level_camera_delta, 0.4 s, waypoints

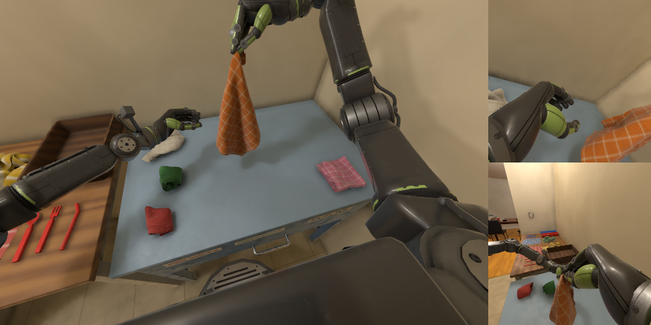R -15 148 441, -48 73 -49, -87 -31 39, 0, tips 15 47 123, 22 52 126, 3 47 125, -13 47 122, -28 49 109. L -158 360 459, 94 22 26, 26 2 -97, 33, tips 15 -23 124, 21 -71 125, 4 -71 125, -12 -71 121, -28 -74 109. Base. Head -15 52. Camera 1375, 0 79 61, 100 0 0

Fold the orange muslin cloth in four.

R498498498500491500500t506539474i497473487m502488493r500500500l500500500 L505499505499496492499t500501500i500500500m500500500l501500500 B500500500 E500500
